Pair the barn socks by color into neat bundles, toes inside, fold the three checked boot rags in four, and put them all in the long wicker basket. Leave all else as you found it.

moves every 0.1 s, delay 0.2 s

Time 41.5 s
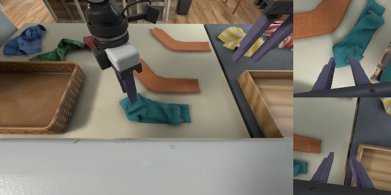C560 R573557316500600499600500500045e624504263 L486576296511598484553480417042e407499289 E500560

R504499503 L497502504
hold
L500500500500500500500
hold
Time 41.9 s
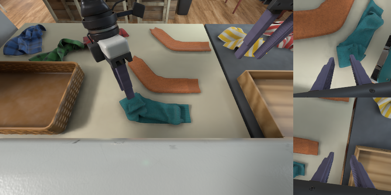C560 R575556318500600500600500500045e624504263 L485577298516596476552471419042e404503290 E500560

hold
L501505499501500501500
L502510497502500501497
L503514496502500501500
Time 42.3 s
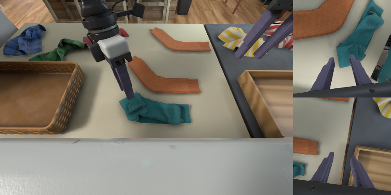C560 R575556318500600500600500500045e624504263 L485577298516596476552471419042e404504290 E500560

L502515496502500501500
L502513497501500501500
L502509498
L501507499
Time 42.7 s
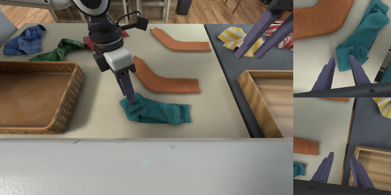C560 R575556318500600500600500500045e624504263 L486583297514597478552474419039e406505291 E500560

L500505499
L500503499
R500500500 Le501498500
hold
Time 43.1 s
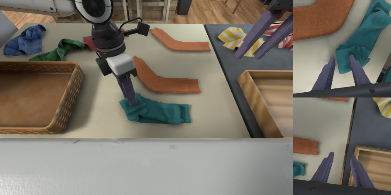C560 R575556318500600500600500500045e624504263 L486585297514597479552474419039e406506292 E500560

hold
L500504499503500502500
L500505499507500504500
L500505499508500506500
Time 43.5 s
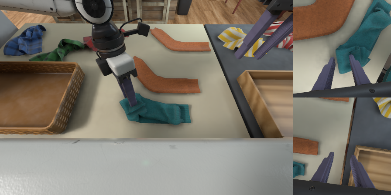C560 R575556318500600500600500500045e624504263 L486585297513597481552477418039e407504291 E500560

L500504499507500505496
L501503498503500502500
L501503497499500499490
L501503497497500498500
